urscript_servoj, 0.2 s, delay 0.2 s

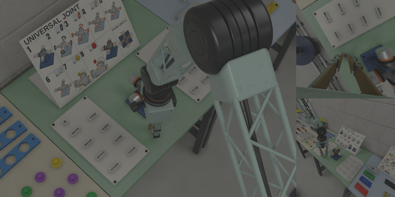R joints 22 47 112 0 21 104, 694 -275 45, 0 0 -100, 81 -59 0, 27. Torso joints 166. Base. Camera 293 255 1359, 33 -40 -86, -74 -68 3
servoj([0.3924, 0.8175, 1.9512, -0.0008, 0.3711, 1.8112])
rq_move(216)
set_torso([0.166])
set_base([0.000, 0.000, 0.0000])

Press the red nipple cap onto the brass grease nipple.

servoj([0.3934, 0.8369, 1.9488, -0.0001, 0.3544, 1.8100])
set_base([0.000, 0.000, -0.0002])
